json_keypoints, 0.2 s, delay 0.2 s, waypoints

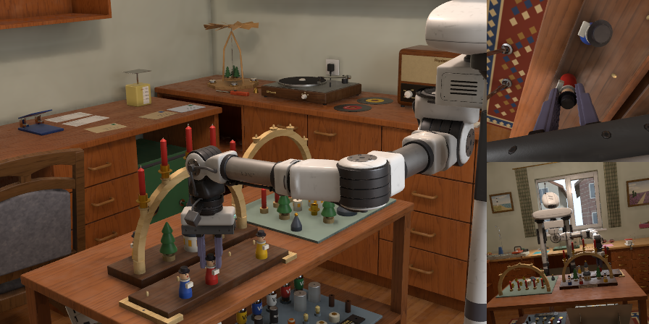R 647 325 73, -1 0 -100, 90 43 -1, 23. Base. Camera -143 1484 706, 50 -82 -28, -86 -51 -3
{"arm": {"points": [648.2, 325.4, 193.0, 627.7, 315.8, 73.2, 666.3, 334.1, 72.7]}, "base": [0.0, 0.0, 0.000]}

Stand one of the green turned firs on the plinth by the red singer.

{"arm": {"points": [648.4, 325.7, 193.0, 620.7, 312.8, 73.3, 673.9, 337.7, 72.7]}, "base": [-0.6, -0.2, 0.000]}
